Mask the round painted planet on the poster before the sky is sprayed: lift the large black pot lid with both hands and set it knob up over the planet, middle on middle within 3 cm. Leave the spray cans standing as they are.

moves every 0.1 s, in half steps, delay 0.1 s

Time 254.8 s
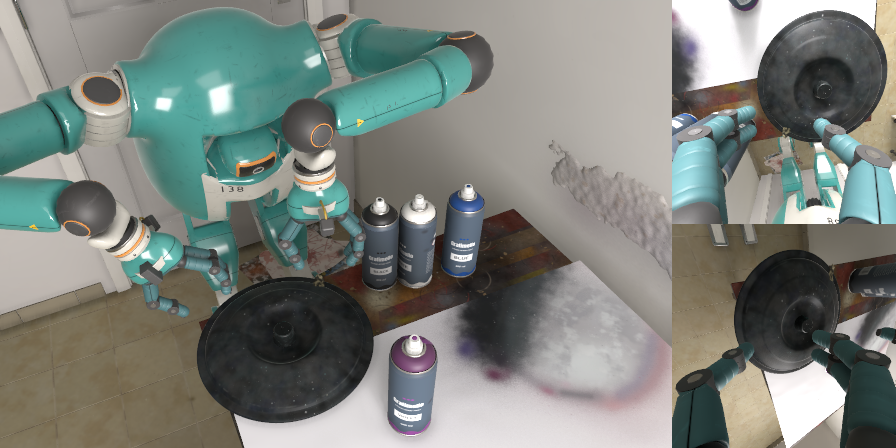C542 R439670399547588512585452524064t500457646i512538647m488538647e342617412 L487663410503600495401502487062t500542646i512463646m488463646e547606459

R469538485507506481500t500502500i500504500m500504500 L436570472496512499500t500498500i500497500m500497500
R475536487506506483500i500507501m500507501 L442564477498510499500t500498500
R483532489504506484500 L454552481498508499500e456522474
R490526492502504488500t500499500 L467538486498508499500
R495520496503502492500 L478524490
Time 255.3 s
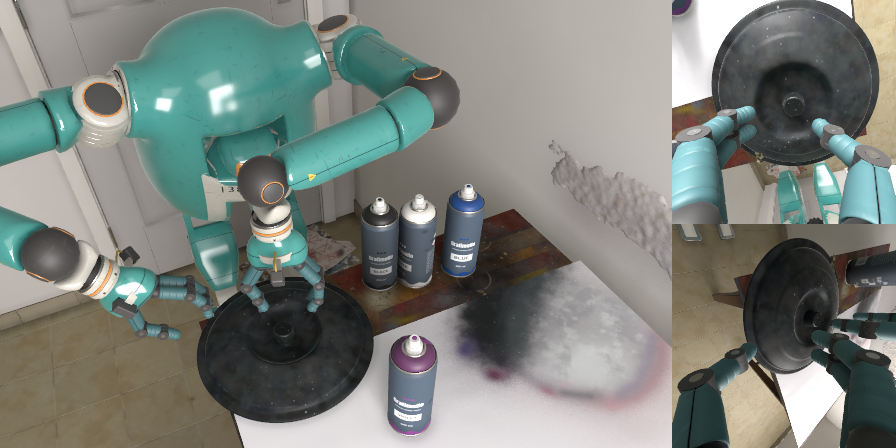C542 R433680395561578512577438517061t500460646i512538647m488538647e333617420 L471680403504600493400504497063t500540645i512461647m488461647e533615449

R499512497 L487514495498502499500
R500506500 L494508498
R500502500
hold
hold
R497522497 L500530500t500495500i500505500m500505500
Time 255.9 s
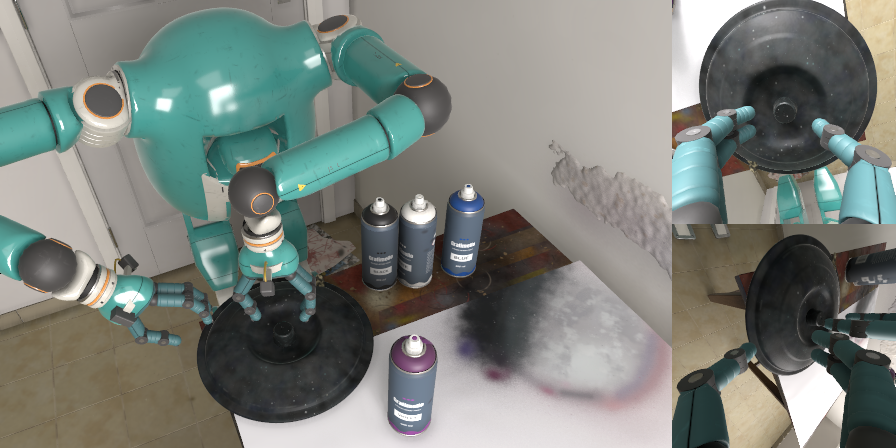C542 R433682395563577513575436516062t500460645i512538647m488538647e332618421 L469683402504600492400504499063t500540645i512460646m488460646e530617447

R496542494501500498500e505514493 L497558501
R498544495e505512493 L498562499t500495500i500505500m500505500
R497536497 L500548500t500499500i500501500m500501500
R498526499 L499532502t500492499i500506499m500506499
R498514499 L500516500t500498500i500503500m500503500
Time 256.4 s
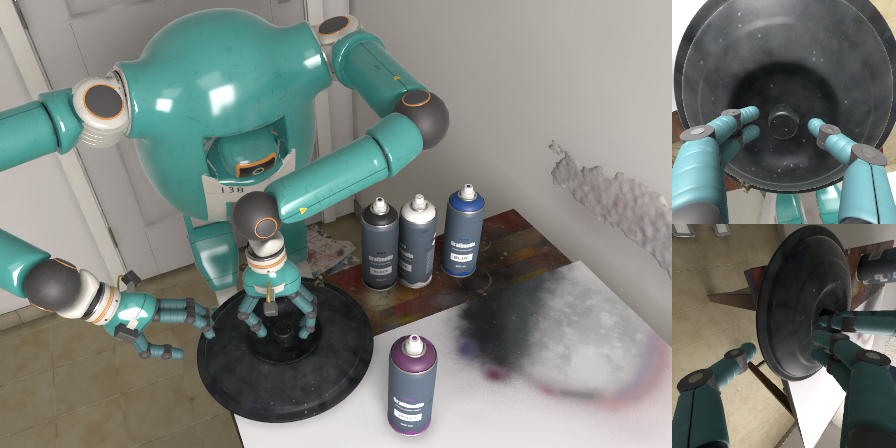C542 R432691394563576513575435515062t500460645i512538647m488538647e333621419 L469695402504600492400504498054t500536645i512465647m488465647e529624446

L500510500t500493499i500506500m500506500
R500502500 Lt500502501i500500501m500500501
L502504501
Lt500504501i500498500m500498500
Lt500497501i500505500m500505500
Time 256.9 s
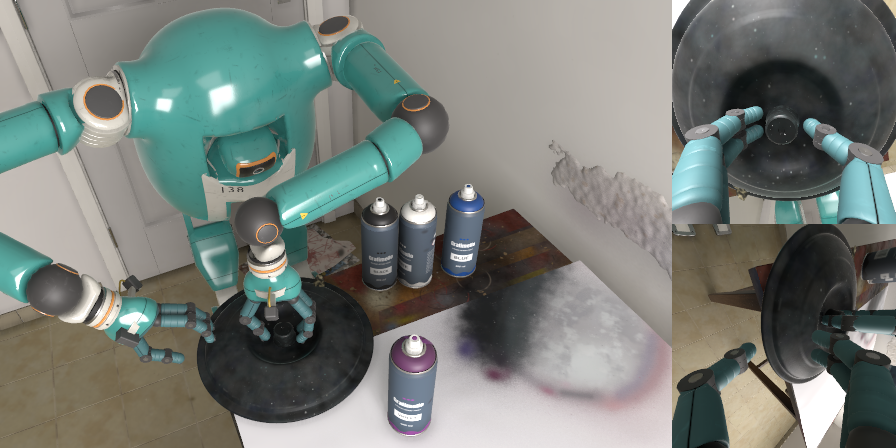C542 R432692394563576513575435516062t500460645i512538647m488538647e333622419 L469697402503600492400503499045t500531645i512469647m488469647e529625446

hold
Lt500496500
R500500500 Lt500495500i500505500m500505500
Lt500495500i500505500m500505500
Lt500495500i500505500m500505500
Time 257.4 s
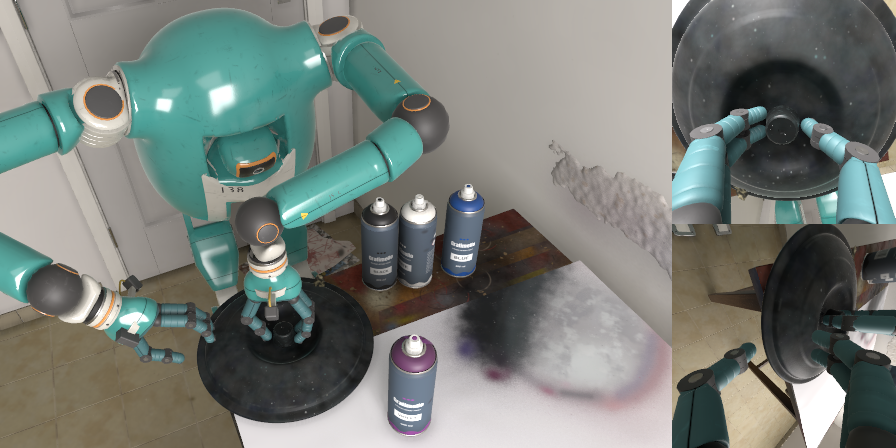C542 R432693394563576513575435516062t500460645i512538647m488538647e333622419 L468697402503600492400503499036t500527645i512474647m488474647e529625446

Lt500495500i500505500m500501500
Lt500495499i500504499m500505499
Lt500484494i500513495m500514495
Lt500474488i500522491m500523491
Lt500471486i500524491m500525491
R500496500 L500498500t500471486m500525491
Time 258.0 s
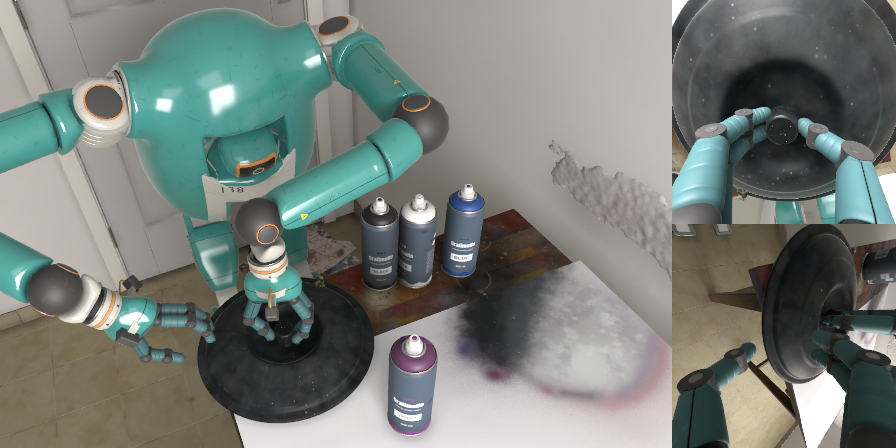C542 R432693394563576513575435516062t500460645i512538647m488538647e333622419 L469697402504600492400504499027t500522645i512478646m488477646e529625446

R500494500 L500496500499500502500i500523491
L502488501497500508500
L506480502498500512500
R506498502 L506476500497500514500
R512500502 L506476500497500514500
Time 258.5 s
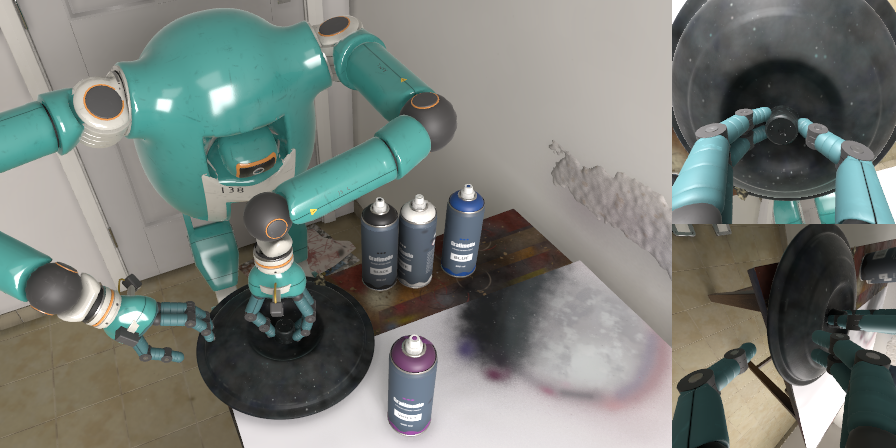C542 R432692394563576513575435515062t500460645i512538647m488538647e333622419 L469695403498600491400498499027t500522645i512478646m488477646e532625447

R522502504
R531504507
R531504507
R525502507 L500496500
R513500505
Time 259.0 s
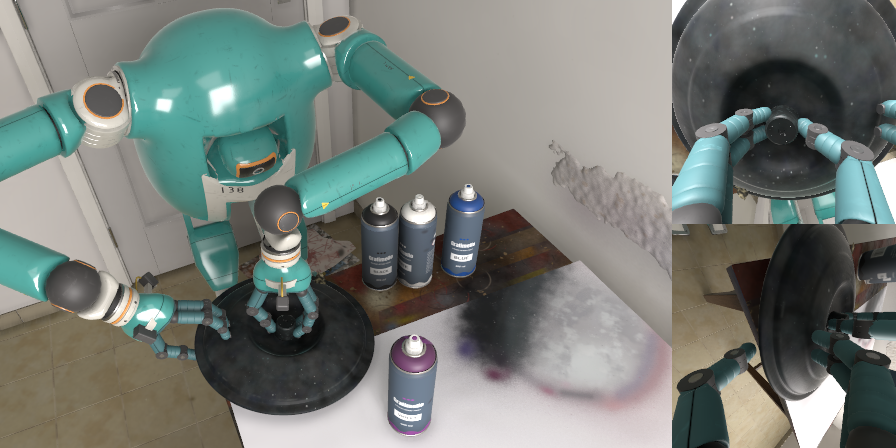C542 R439692395563576513575435515062t500460645i512538647m488538647e336625416 L470693403493599490400493499027t500522645i512478646m488477647e536625449

R504500501
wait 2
Rt500508500i500492500m500492500
Rt500512500i500488500m500488500
Rt500512500i500488500m500488500
Rt500512500i500488500m500488500
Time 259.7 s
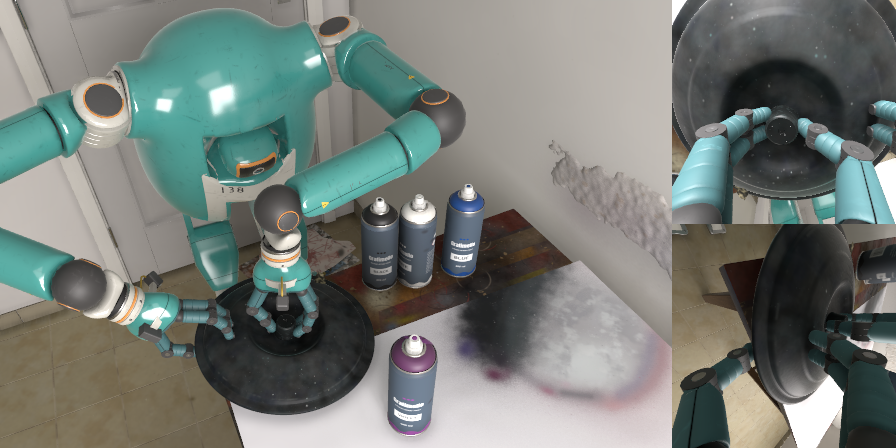C542 R440692395563576513575435515050t500466646i512533647m488533647e337626415 L470692403493599490400493499027t500522645i512478646m488477647e536625449

Rt500502499i500498499m500498499
Rt500506498i500496498m500496498
Rt500509497i500493498m500493498
Rt500510497i500492498m500492498
Rt500509498
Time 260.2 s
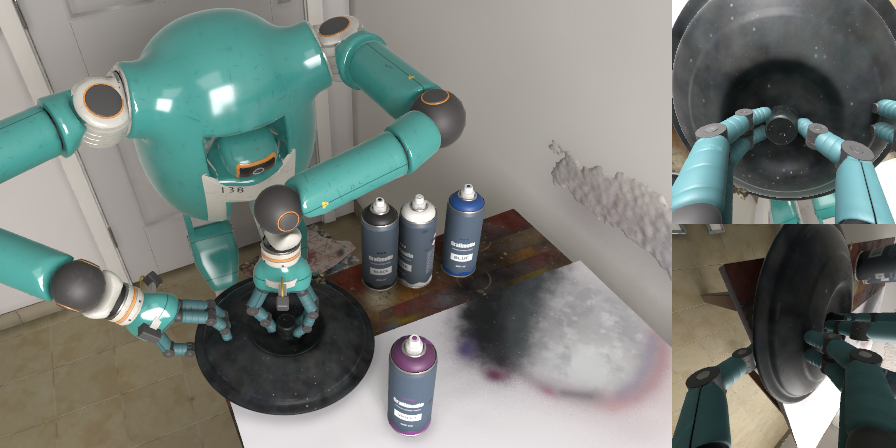C542 R440692395564576513574435515044t500470645i512530647m488531647e337626415 L470692403493599490400493499027t500522645i512478646m488477647e536625449

hold
hold
R500486500 L500484500
R501468498 L501466498501500498500e494476498
R503448497 L501444496e496462501
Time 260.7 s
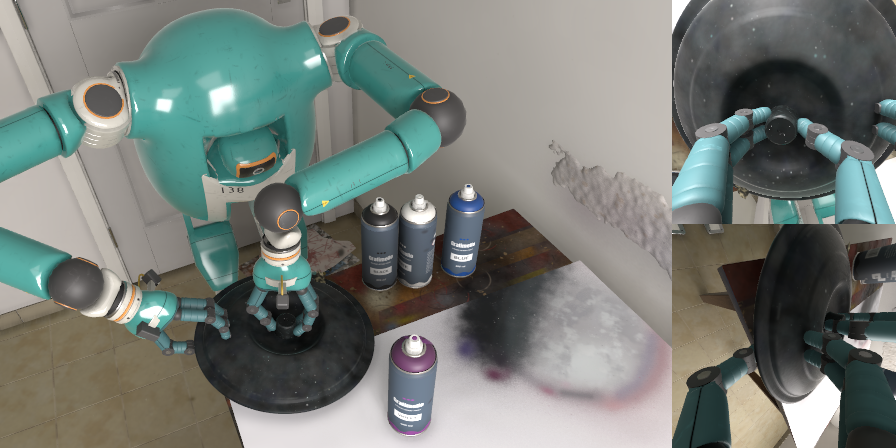C542 R440690395564576513574434515042t500471645i512530646m488530646e336625415 L470691402493599490400493499027t500522644i512478646m488477647e536625449

R506432494 L504426495501500498500e499454504
R510416491500500500500 L509406493499500496500
R515406488 L512394490
R519402488501500498500 L517390489501500496500
R525402490501502498500 L523390489502502494500
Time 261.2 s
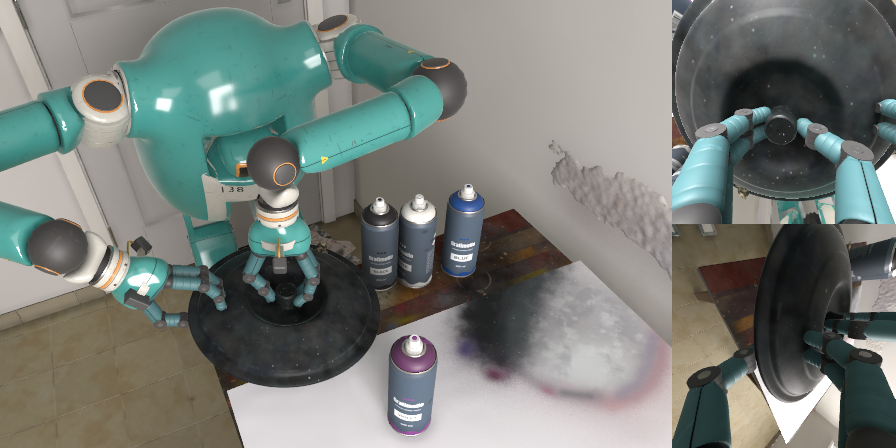C542 R442668393566574513573433515042t500471645i512530646m488530646e336618416 L473668400496599490400495498027t500521644i512478646m488477647e536612450

R534404493e528480480 L531394490
R544408497502504501500 L543398494501504496500
R561418501501506503500 L560408498501506498500e518456526
R577428504499506502500 L575420499500506500500e530466530
R589444507499508502500 L588436498500508500500e538476535
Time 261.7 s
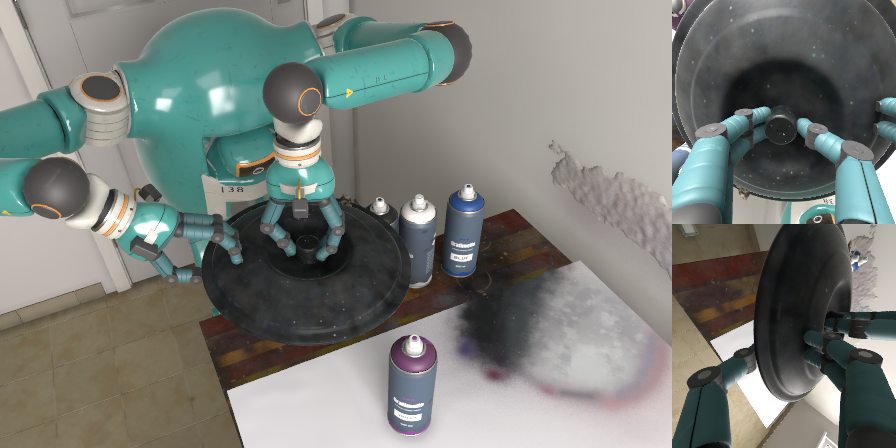C542 R455642392568572512571431512042t500471645i512530646m488530646e344614411 L485642398498600491400498502027t500521644i512478646m488477647e537600455

R598458506499510504500 L597452497500510500500e539484533
R604472506499510504500 L603468497501510498500e541494534
R608484507499510504500 L608476496501510498500
R611492506499510502500 L608486495498510499500
R611500506501510503500 L608494495498508499500
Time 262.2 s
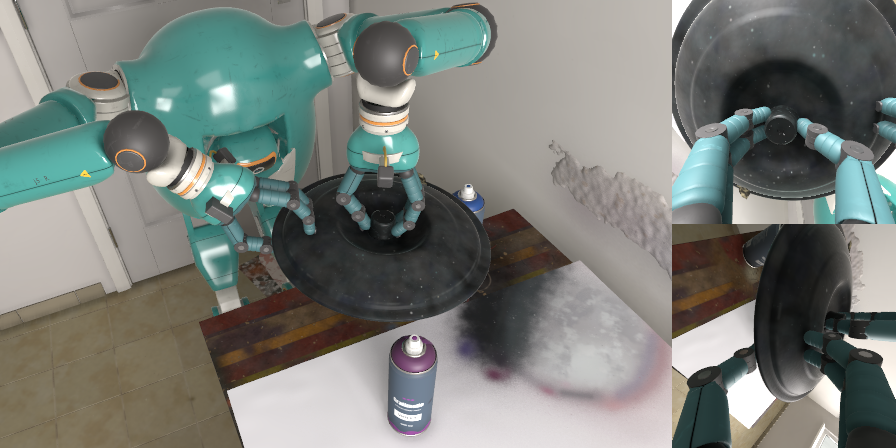C542 R482633393569572506572431507041t500472645i512530646m488530646e368611399 L513632397497600491401498510027t500521644i512478646m488477647e548597463

R609508503501508504500e609488486 L608500496501508498500t500473487i500524490m500526489
R609514503499508504500e608488495 L606506494501508498500
R609522503499508502500e606498500 L605514493500508500500
R607530503499508502500e604506506 L604520495500506500500
R604538501e604508512 L599530496499504497500
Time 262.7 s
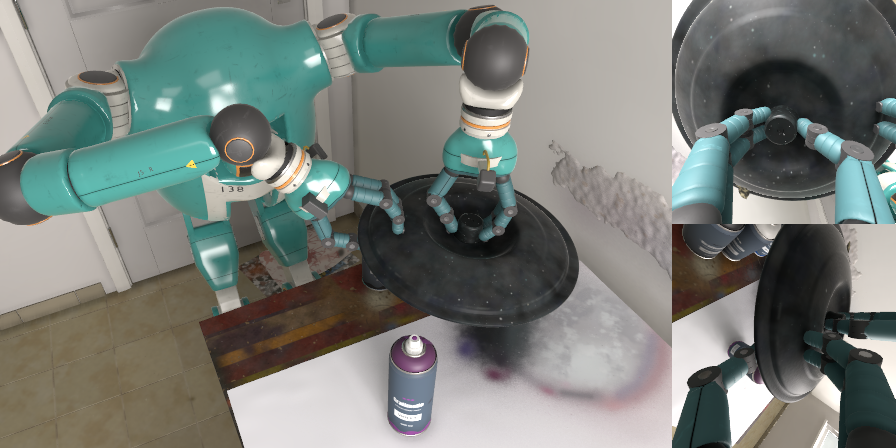C542 R511635394569572502572431501041t500472645i512530646m488530646e396610396 L542635395496600491402498517027t500521644i512478646m488477647e556600470

R600548500499504502500e600516517 L595538496499504497500
R594560500e592524521 L589552496
R587572500 L582564498
R580582503 L574574501
R571586509499500504500 L568578507500500500500
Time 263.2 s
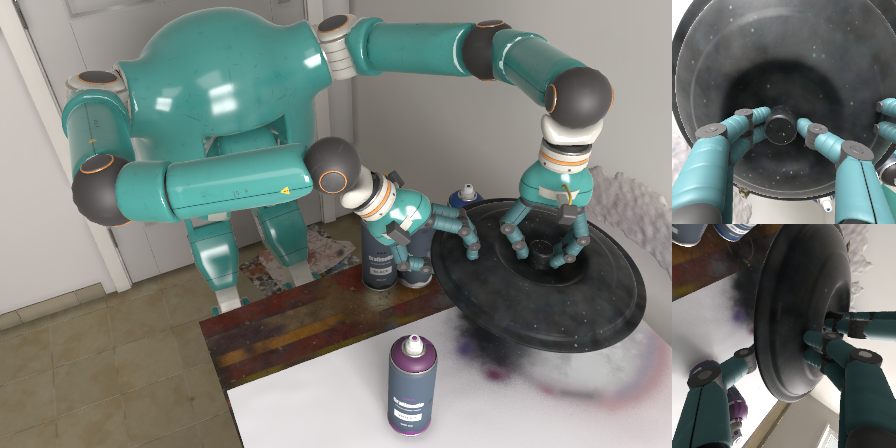C542 R537650393569572500572431499041t500472645i512529646m488530646e421616400 L568650394497600491402498519027t500521644i512478646m488477647e560607471

R563588514498500506500 L559582513499500502500
R557590519 L553586517499502504500e519540518
R551592523500502506500 L548590520e518536515
R547592523499502508500 L542590519499500502500
R537582520500500506500 L534580519499500504500
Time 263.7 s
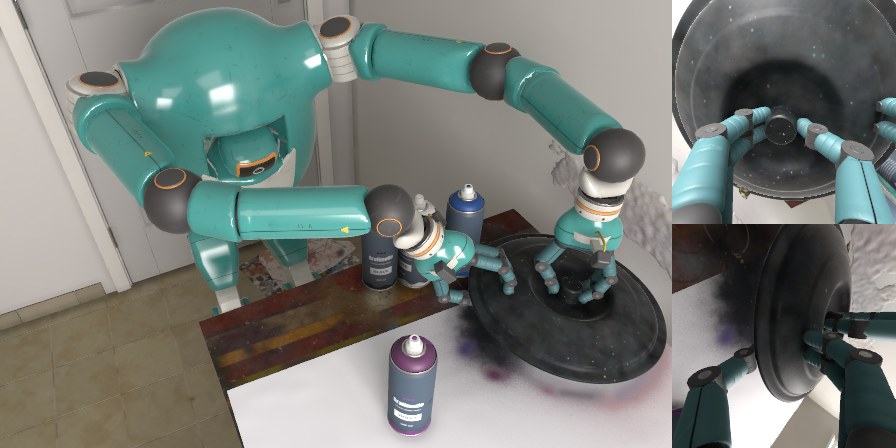C542 R553674397567574500574433499041t500472645i512529646m488530646e439628409 L584674398494599491402496520027t500521644i512478646m488477647e565619474

R528574517 L524570515
R519560511 L516554508
R512546509499500504500 L507542505500500500500
R507532505 L501528503
R503522503 L498516499
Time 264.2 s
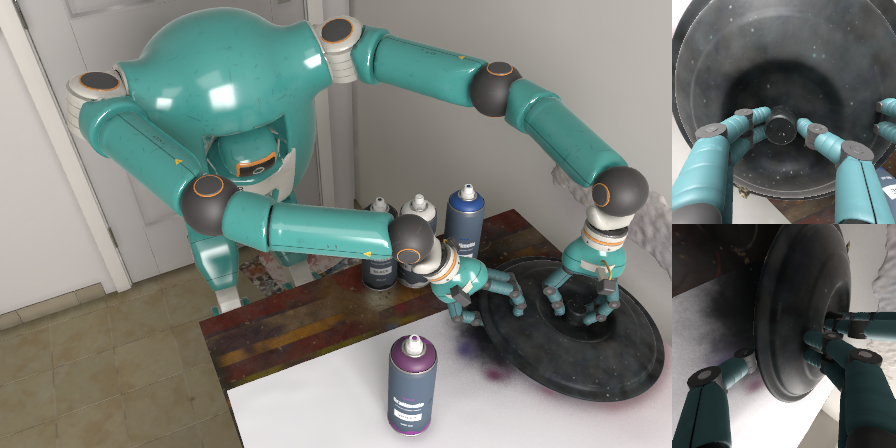C542 R559690401566575500575434500041t500472645i512529646m488530646e448638418 L590691402492599491402494519027t500521644i512478646m488477647e567628476

L496506499
hold
hold
R497500501t500506498i500495499m500495499 L494498498
R494500500t500502500i500498500m500498500 L494496498501500503500
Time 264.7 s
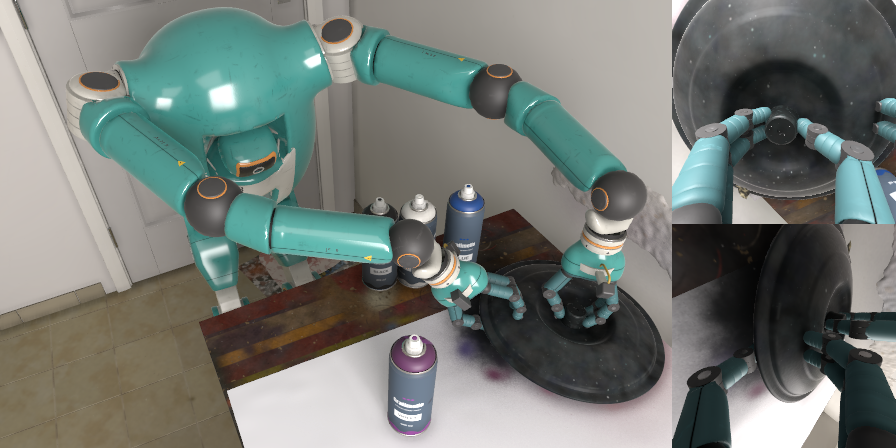C542 R559692401566575499575434500042t500471645i512529646m488530646e449640419 L591693402492599491402494519027t500521644i512478646m488477647e567629476

R483498500t500499500i500501500m500501500e489486483
R472498501t500498500i500502500m500502500 L497498497500500500500
R470494500t500496500i500503500m500504500 L498504499499500496500
R472490501501500503500t500493500i500505500m500505500 L496510501499500491500
R480484501t500494500i500505500 L495514502500500487500
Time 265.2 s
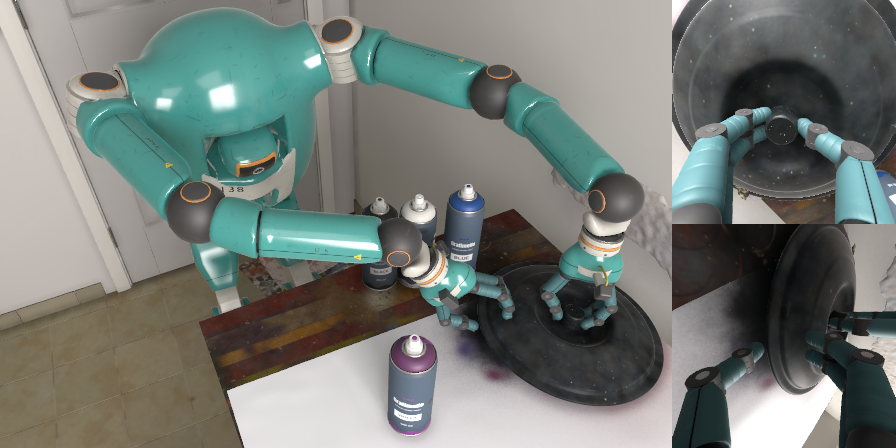C542 R554692401565576499576435500047t500468645i512532646m488532646e444638413 L590693401494599491402496519027t500522644i512479646m488477647e567630476

R489476500m500503500 L496512501500500489500
R494468500 L496510501500500494500
R497468501m500501501 L497506501501500496500
R500478500m500501501 L497502501501500498500
hold
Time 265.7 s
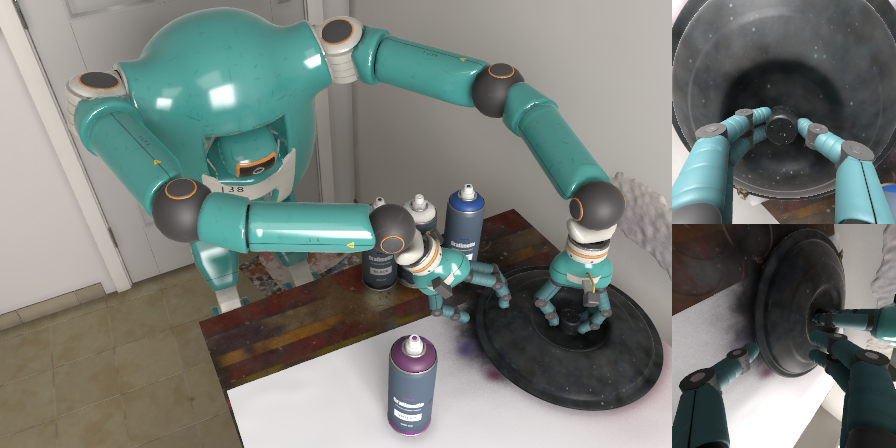C542 R551685401564577500577436499056t500463645i512536646m488536646e440634410 L589696402502600491402503519027t500522644i512479646m488477647e568630478

hold
Ri500501501
R500498500 L500500500500500500500t500479492i500518494m500520493
R500490500 L500498500t500493498i500506498m500507498
R502480501 Lt500501500i500499500m500499500
R502472501 L500494500t500502499i500498500m500498500
R502466501 L500488500t500502499i500497500m500497500
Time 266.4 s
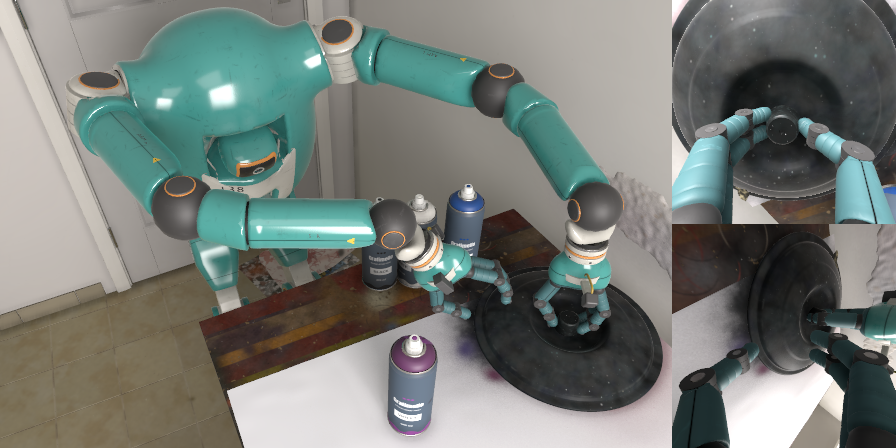C542 R552682401564576500576436499057t500463645i512537647m488536647e440633410 L589697402502600491402504519029t500524645i512478646m488477647e568630479

R504460499 L499474502t500503500i500496500m500496500
R504458499 L500456500t500511501i500488500m500489500
R504458501 L500434500e501462504
R504462499 L500418500t500508500
R504468499 L499420502t500504500
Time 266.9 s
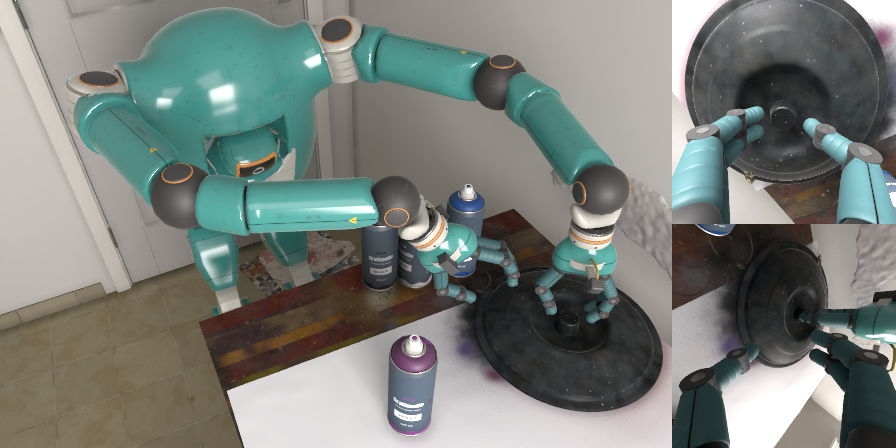C542 R553671401564576500576436499057t500463645i512537647m488536647e441627410 L589687402502600491402504519048t500533645i512468646m488467647e569625479

R504476501e503480503 L500434500
R502486501 L500458500
R501492498 L500480500
hold
hold
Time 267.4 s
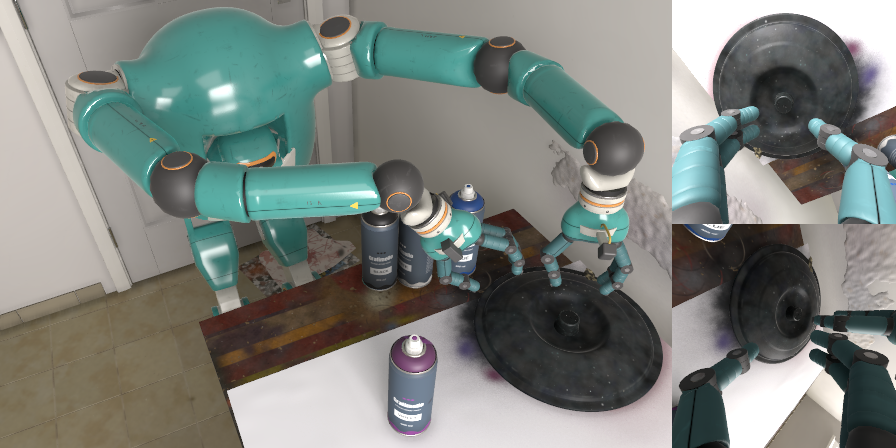C542 R553666401564576500576436499057t500463645i512537647m488536647e442623411 L589672402502600491402504519055t500536645i512465646m488465647e568618479

hold
hold
hold
hold
hold
